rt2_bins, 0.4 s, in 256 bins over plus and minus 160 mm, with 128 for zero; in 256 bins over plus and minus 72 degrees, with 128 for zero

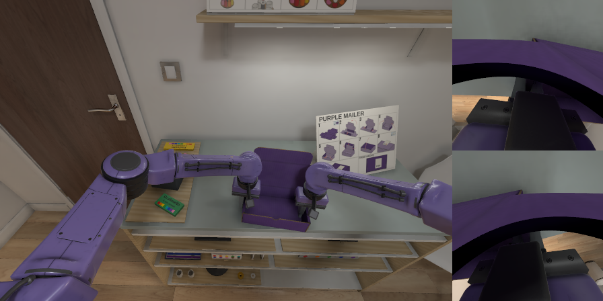R 565 -167 842, 0 -2 -100, 8 -100 2, 13. L 547 52 850, 0 0 -100, 8 -100 0, 13. Base. Head 14 41. Camera 132 21 1469, 74 19 -65, 24 -97 0

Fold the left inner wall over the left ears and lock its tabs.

0 128 128 128 128 128 128 244 128 128 119 128 128 128 231 128 128 128 128 128
